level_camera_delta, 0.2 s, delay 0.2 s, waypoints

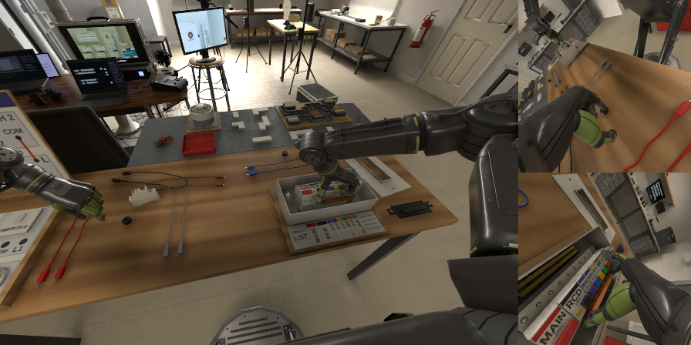R 244 481 348, 8 96 -28, 94 1 33, 96, tips 22 -9 124, 26 138 103, 4 107 126, -10 40 66, -21 39 60. L -492 486 279, -1 100 0, -100 -1 9, 28, tips 15 -17 124, 15 -77 125, 6 -44 74, -10 -40 66, -21 -39 60. Camera 562, 0 73 69, 100 0 0

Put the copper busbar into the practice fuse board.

R501504500499499502500t499516503i500500500m501482502r500500500l500500500 L500499500500500500501t500500500i500500500m500500500r500500499l499500500
